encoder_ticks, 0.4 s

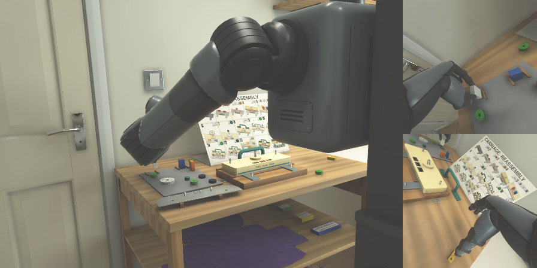R joints 48 109 -69 112 121 -31 -31, 499 -437 124, -1 0 -100, 85 53 -1, 96, tips 16 -9 123, 29 103 124, 6 103 125, -18 103 121. L joints 42 33 -40 81 24 -68 47, 712 183 69, 1 1 -100, -100 -8 -1, 7, tips 15 -30 123, 25 -63 125, 6 -44 64, -13 -41 57. Torso joints 678. Base. Camera -366 546 356, 87 -46 -18, -47 -88 -4
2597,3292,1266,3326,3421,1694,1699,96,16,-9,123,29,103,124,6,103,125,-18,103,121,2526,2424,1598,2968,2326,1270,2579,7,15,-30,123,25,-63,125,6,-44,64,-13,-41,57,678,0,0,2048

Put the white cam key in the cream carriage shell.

2598,3293,1266,3326,3421,1693,1700,95,16,-9,123,29,103,124,6,103,124,-17,104,121,2500,2448,1564,3112,2346,1261,2525,0,21,-50,116,24,-43,117,6,-45,63,-13,-42,56,677,0,0,2048
